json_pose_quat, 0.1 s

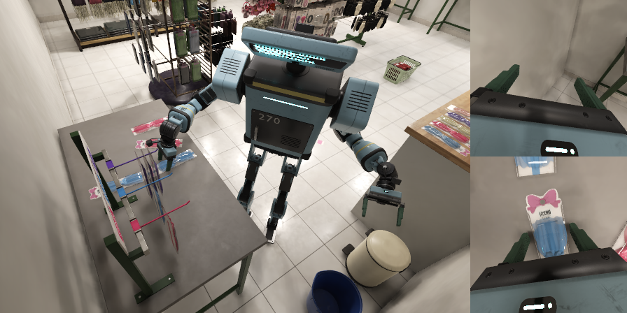R 278 -507 23, 25 -16 -95, -54 -84 0, 79. L 277 481 141, 96 -2 -28, -8 -98 -19, 110. Base. Camera 939 67 996, -64 -20 -74, -35 94 5
{"right": {"position": [0.278, -0.507, 0.023], "rotation": [0.043, 0.949, -0.278, 0.145], "gripper": 0.079}, "left": {"position": [0.277, 0.481, 0.141], "rotation": [0.054, -0.794, 0.090, -0.598], "gripper": 0.110}, "base": [0.000, 0.000, 0.000]}

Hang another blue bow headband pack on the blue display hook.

{"right": {"position": [0.280, -0.509, 0.016], "rotation": [0.043, 0.948, -0.278, 0.147]}, "left": {"position": [0.277, 0.482, 0.141]}}
